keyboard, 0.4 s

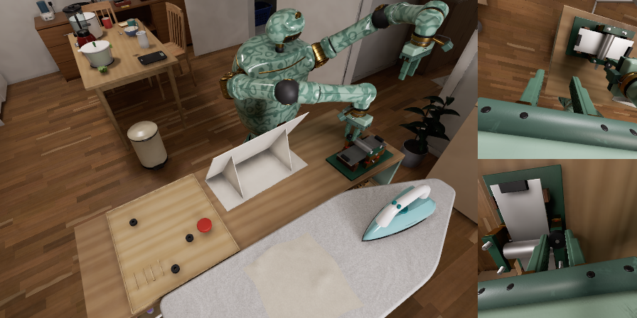R 428 781 863, 0 100 0, -61 0 79, 25. L 615 556 953, -1 100 0, -86 -1 -51, 41. Base. Camera 889, -5 72 69, 100 6 0

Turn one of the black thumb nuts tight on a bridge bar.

R> z17
